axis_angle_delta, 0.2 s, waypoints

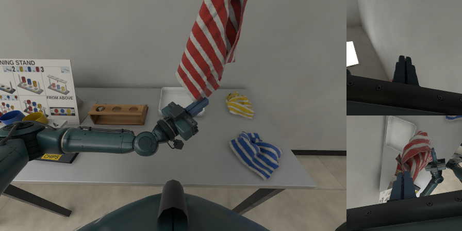R 456 -107 537, 37 20 -91, -78 -46 -42, 3. L 432 -93 236, 56 -79 27, 82 58 0, 2. Base. Head 0 43. Camera 112 0 478, 73 0 -68, 0 -100 0

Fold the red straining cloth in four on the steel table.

right position: -0.1 -1.1 -1.7; rotation: 0.91 0.38 -0.15 6.1; gripper: 0.5
left position: 0.1 1.2 1.6; rotation: 0.80 0.56 -0.21 5.4; gripper: 0.0
base: 0.0 0.0 0.0
head: 0.2 0.0
